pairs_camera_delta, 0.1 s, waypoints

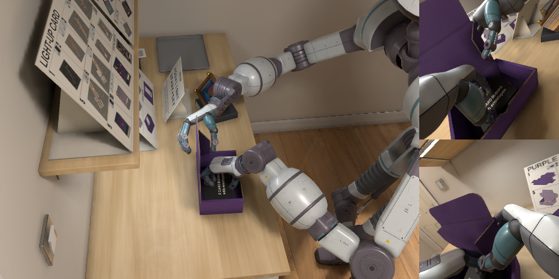R -39 30 1543, 3 98 -18, -99 2 -11, 66, tips 21 8 152, 30 95 154, 6 94 154. L 45 155 1563, -4 66 75, 94 28 -19, 49, tips 21 -23 153, 30 -92 154, 6 -92 154. Base. Camera 2063, 1 -71 -71

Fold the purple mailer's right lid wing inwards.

R: position x=+2 y=-8 z=+14 rotation rx=+2.8 ry=-4.8 rz=-3.9 grip=-6 thumb thumb_x=+1 thumb_y=+7 thumb_z=+1 index index_x=+0 index_y=+0 index_z=-1 middle middle_x=+0 middle_y=+0 middle_z=+0 | L: position x=-1 y=+10 z=+10 rotation rx=+0.3 ry=-0.2 rz=+0.9 grip=+2 thumb thumb_x=+0 thumb_y=+1 thumb_z=+0 index index_x=+0 index_y=-1 index_z=+0 middle middle_x=+0 middle_y=-1 middle_z=+0 | base forward=+0 left=+0 turn_left=+0.0
